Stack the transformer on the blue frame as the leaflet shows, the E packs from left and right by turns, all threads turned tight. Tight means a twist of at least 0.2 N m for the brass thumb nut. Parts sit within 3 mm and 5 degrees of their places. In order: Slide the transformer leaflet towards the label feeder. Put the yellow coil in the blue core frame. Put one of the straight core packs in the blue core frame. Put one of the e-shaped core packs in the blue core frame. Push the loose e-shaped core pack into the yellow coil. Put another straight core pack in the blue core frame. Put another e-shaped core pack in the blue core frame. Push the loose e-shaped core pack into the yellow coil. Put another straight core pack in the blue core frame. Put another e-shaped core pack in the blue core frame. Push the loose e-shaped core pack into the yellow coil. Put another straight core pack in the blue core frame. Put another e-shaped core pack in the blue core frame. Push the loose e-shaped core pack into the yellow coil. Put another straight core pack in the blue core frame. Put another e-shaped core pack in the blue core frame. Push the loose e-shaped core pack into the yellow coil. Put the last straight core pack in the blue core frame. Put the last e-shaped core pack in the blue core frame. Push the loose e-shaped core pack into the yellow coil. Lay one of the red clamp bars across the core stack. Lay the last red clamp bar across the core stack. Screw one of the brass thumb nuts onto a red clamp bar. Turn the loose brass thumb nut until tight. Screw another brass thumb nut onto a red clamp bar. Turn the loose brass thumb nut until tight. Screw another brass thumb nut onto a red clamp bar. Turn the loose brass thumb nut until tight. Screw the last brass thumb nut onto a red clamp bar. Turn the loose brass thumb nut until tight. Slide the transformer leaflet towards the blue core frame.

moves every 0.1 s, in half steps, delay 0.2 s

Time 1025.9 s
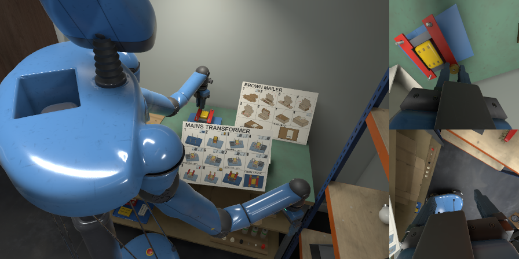C540 R599754402500600500536500407094e524711378 L517742588500600500432500573022e475694521

hold
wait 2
L498498502502546500500
L498498502502594500500
L498498502500610500500
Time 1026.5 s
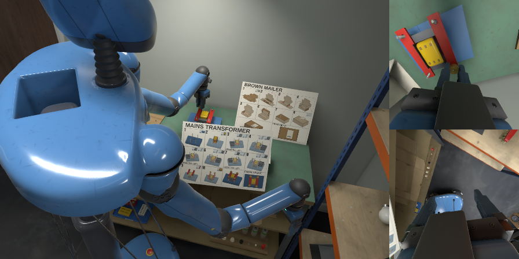C540 R599754402500600500536500407094e524711378 L517742588500600499429501570022e475694521

L498498502500610500500
L498498500500610500500
L498498500500610500500
L498498500500610500500
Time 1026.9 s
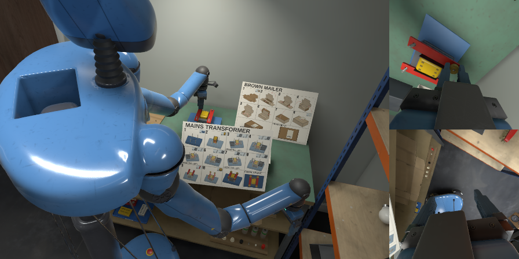C540 R599754403500600500536500407094e524711378 L517742588500600500497500600022e475694521

L498498498500610500500
L498498498500610500500
L498498498500610500500
L498498496500608500500
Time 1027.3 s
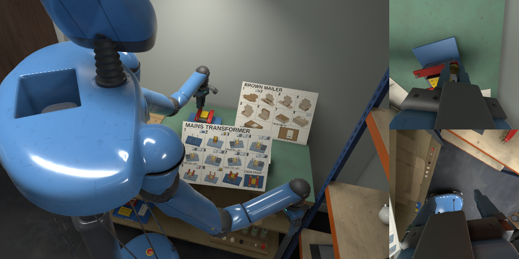C540 R599754403500600500536500407094e524711378 L517742588500600500572500569022e475694521

L498498496500610500500
L496498497500610500500
L496498497498610500500
L496498497498610500500
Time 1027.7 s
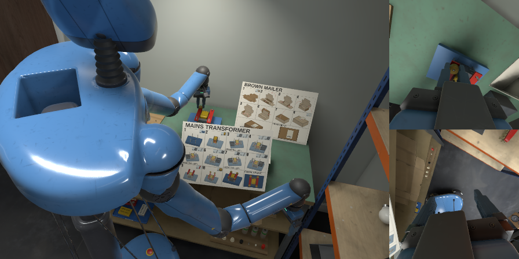C540 R599754403500600500536500407094e524711378 L518742588500600500600500504022e475694521

L494498497500610500500
L494498497500608502500
L494496497500608502500
L494496499500610502500
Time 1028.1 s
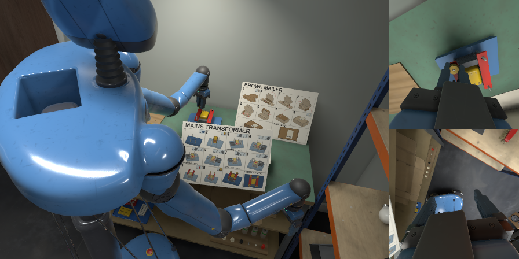C540 R599754403500600500536500407094e524711378 L518742588501600500561500421022e475694521

L492496499500610502500
L492496499500610502500
L492496501500610502500
L492496501500610502500
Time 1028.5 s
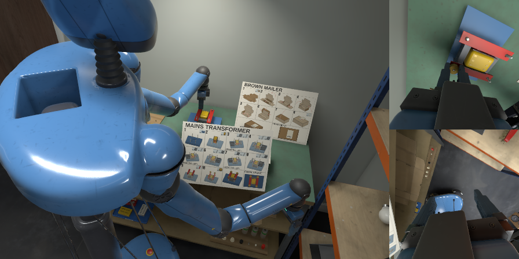C540 R599754403500600500536500407094e524711378 L518742588501600500483500401022e475694521

L492496501502608500500
L494496503502608500500
L494496503500610502511
L494496503502610502500
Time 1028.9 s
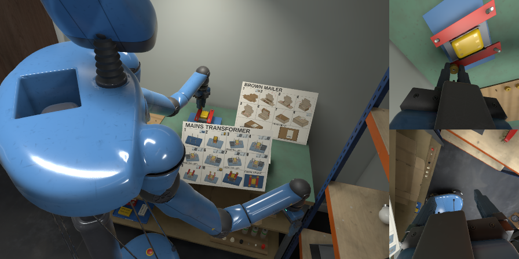C540 R599754402500600500536500407094e524711378 L518742588501600500415500447022e475694521

L494496503502594500500
L494496503500516500500
L498498502500434500500
L500500500500398500500
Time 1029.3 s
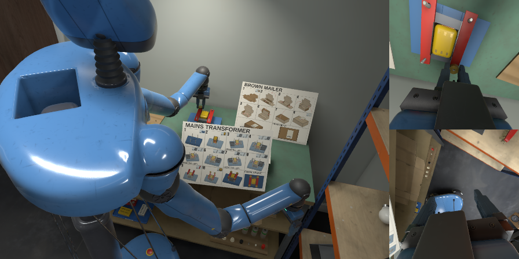C540 R599754403500600500536500407094e524711378 L517742588500600500403500522029e475694521

L500500498500390500500
L500500498500390500500
L500500500500390502500
L500498500500390502500
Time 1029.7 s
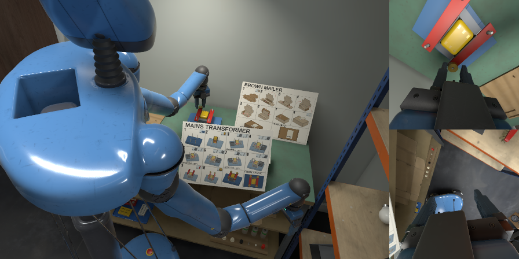C540 R599754403500600500536500407094e524711378 L517742588500600500409500459033e475694521

L500498500500392500500
L500500500500390500500
L500500500500390500500
L500498500500390500500
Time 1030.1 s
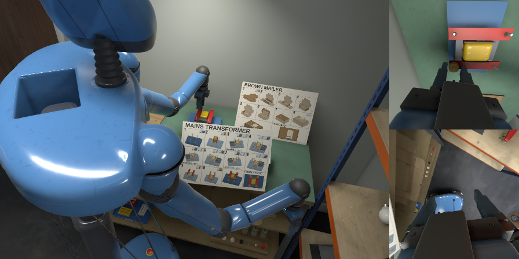C540 R599754403500600500536500407094e524711378 L517742588500600500459500409033e475694521

L500498498500390500500
L500500498500390500500
L500500500500392500500
L498500500500392500500
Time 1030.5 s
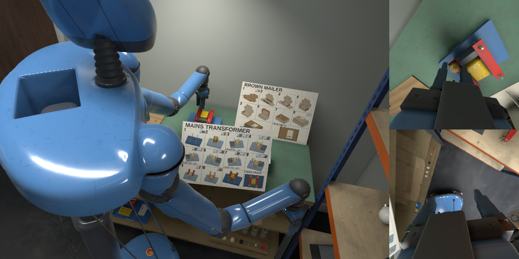C540 R599754403500600500536500407094e524711378 L517742588500600500550500413033e475694521

L498498500500390500500
L500498500500390500500
L500498500500390500500
L500500500500390500500
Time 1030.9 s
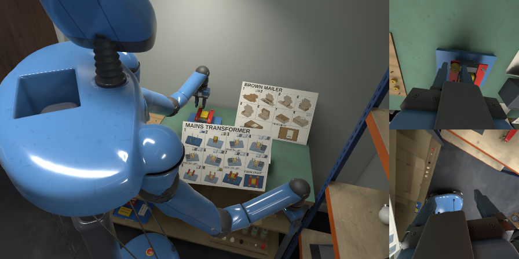C540 R599754403500600500536500407094e524711378 L517742588500600500598500478033e475694521

L500500500500392500500
L500500500500392500500
L500498498500390500500
L500498498500390500500
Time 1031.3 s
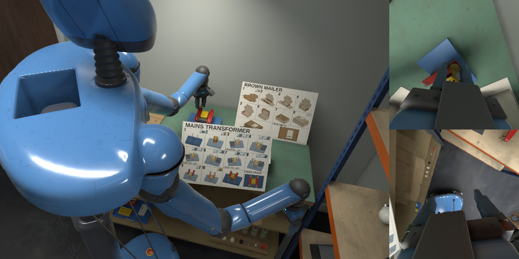C540 R599754403500600500536500407094e524711378 L517742588500600500582500558033e475694521

L500500500500390500500
L500500500500390500500
L498500500500392500467
L498500500500392500500
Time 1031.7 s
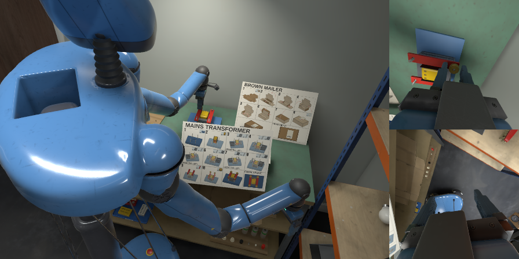C540 R599754403500600500536500407094e524711378 L517742588500600500522500598033e475694521

L500500500500398502500
L500498500500436502500
L500498500500478500500
L498498502502496500500
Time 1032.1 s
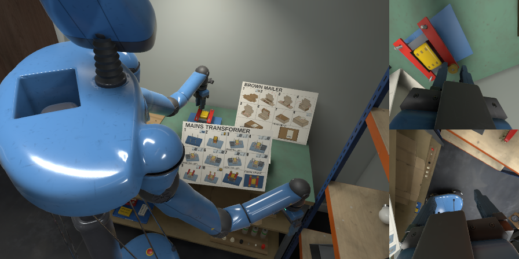C540 R599754403500600500536500407094e524711378 L517742588500600500443500582033e475694521

hold
hold
hold
L498498500500548500500
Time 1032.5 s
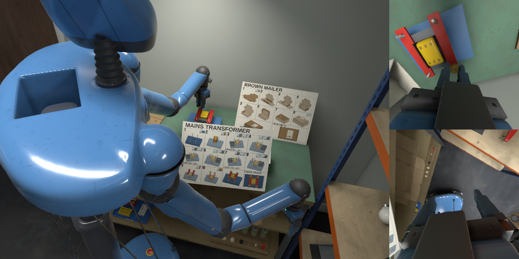C540 R599754402500600500536500407094e524711378 L518742588500600500429500570022e475694521

L496498500500594500500
L496498500500608500500
L496498500500610500500
L498498500500612500500
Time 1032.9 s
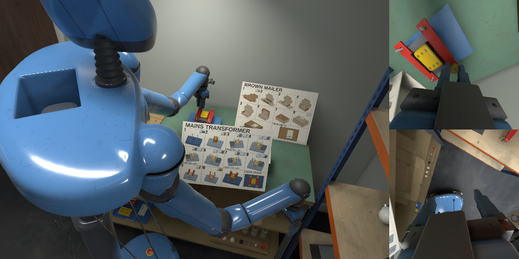C540 R599754403500600500536500407094e524711378 L518742588500600500457500590022e475694521

L498498500500610500500
L498498500500610500500
L496498500500610500500
L496498499500610500500
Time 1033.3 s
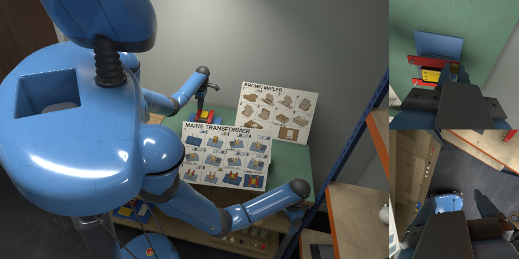C540 R599754403500600500536500407094e524711378 L518742588500600500528500596022e475694521

L496498499500610500500
L496498499500610500500
L496498499500610500500
L496498499500610500500
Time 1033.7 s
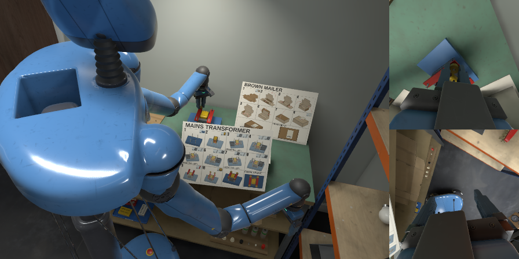C540 R599754403500600500536500407094e524711378 L518742588500600500590500544022e475694521

L496498499500610500500
L496498499500610500500
L496498499500608500500
L494498499500610502500
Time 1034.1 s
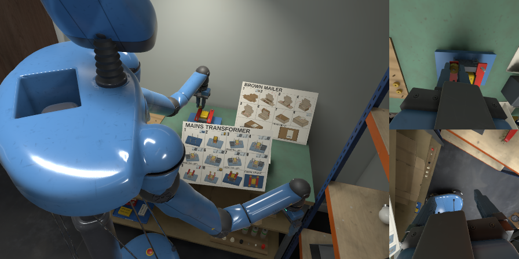C540 R599754403500600500536500407094e524711378 L518742588500600500588500453022e475694521

L494498499500610502500
L494498499500610502500
L494498499500610502500
L494496501500610502500
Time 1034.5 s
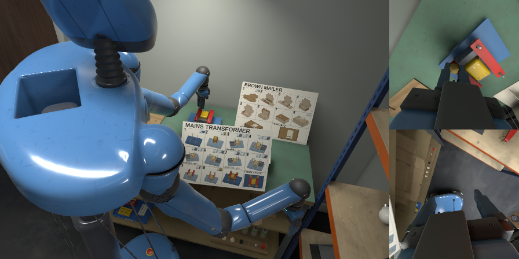C540 R599754403500600500536500407094e524711378 L518742588500600500525500403022e475694521

L494496501500610500500
L494496501500610500500
L494496501502610500500
L494496501502610500500
